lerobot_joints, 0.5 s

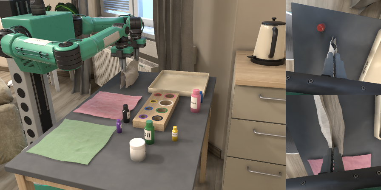R joints 87 10 -83 97 -92 96 -9, 514 68 916, 1 1 -100, 99 10 1, 3. L joints 83 58 -77 119 90 -98 -24, 495 273 918, -1 0 -100, 100 9 -1, 3. Torso joints 540. Base. Camera 1170 -1102 1355, -39 83 -41, 91 41 -4
{"right_j1.pos": 87.4, "right_j2.pos": 10.1, "right_j3.pos": -83.2, "right_j4.pos": 97.0, "right_j5.pos": -92.4, "right_j6.pos": 96.2, "right_j7.pos": -9.2, "right_grip.pos": 3, "left_j1.pos": 82.7, "left_j2.pos": 58.5, "left_j3.pos": -76.6, "left_j4.pos": 119.5, "left_j5.pos": 90.3, "left_j6.pos": -98.3, "left_j7.pos": -24.2, "left_grip.pos": 3, "t1.pos": 540.4, "forward.pos": 0.0, "left.pos": 0.0, "turn_left.pos": 0.0}

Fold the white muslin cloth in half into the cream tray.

{"right_j1.pos": 90.3, "right_j2.pos": 9.7, "right_j3.pos": -80.9, "right_j4.pos": 96.1, "right_j5.pos": -89.2, "right_j6.pos": 98.7, "right_j7.pos": -9.3, "right_grip.pos": 0, "left_j1.pos": 85.9, "left_j2.pos": 57.8, "left_j3.pos": -74.1, "left_j4.pos": 118.6, "left_j5.pos": 94.2, "left_j6.pos": -102.2, "left_j7.pos": -23.9, "left_grip.pos": 2, "t1.pos": 540.3, "forward.pos": 0.0, "left.pos": 0.0, "turn_left.pos": 0.0}
